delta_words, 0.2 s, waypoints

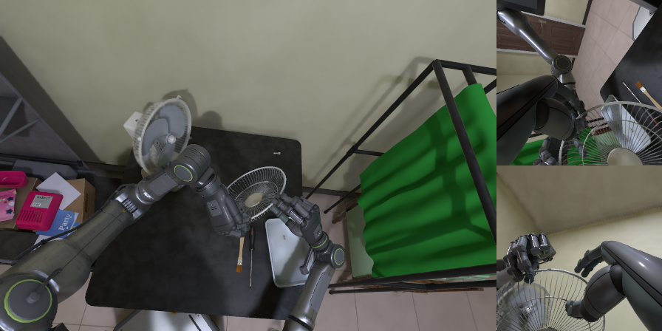R 179 742 251, -79 7 61, -5 -100 5, 58, tips 17 18 148, 28 93 149, 8 94 149, -11 48 78, -25 46 71. L 80 760 207, 68 73 13, -11 -7 99, 0, tips 17 -50 147, 28 -67 147, 6 -64 148, -12 -51 66, -26 -50 60. Camera 1097, 11 88 45, 99 -12 0

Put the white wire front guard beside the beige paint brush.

R right 2 down 3 away 2 cw 2 close 1t500500500i500500500m500500500r500500500l501500500 L right 0 tipaway 0t495468483i498513494m499521486r500500500l500500500
